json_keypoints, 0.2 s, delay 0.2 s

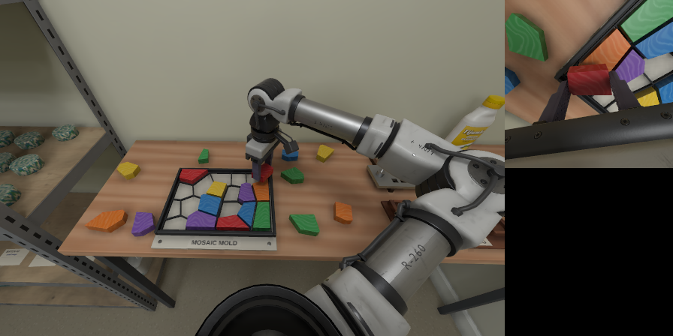R 661 63 82, 0 0 -100, -93 36 0, 56. Base. Camera 250 15 502, 69 13 -71, 19 -98 0
{"arm": {"points": [660.6, 62.9, 202.1, 696.5, 49.1, 82.1, 625.2, 76.8, 82.0]}, "base": [0.0, 0.0, 0.000]}

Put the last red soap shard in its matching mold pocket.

{"arm": {"points": [614.0, 137.1, 191.6, 649.9, 141.6, 71.5, 577.1, 132.8, 71.7]}, "base": [-0.1, 0.1, 0.000]}
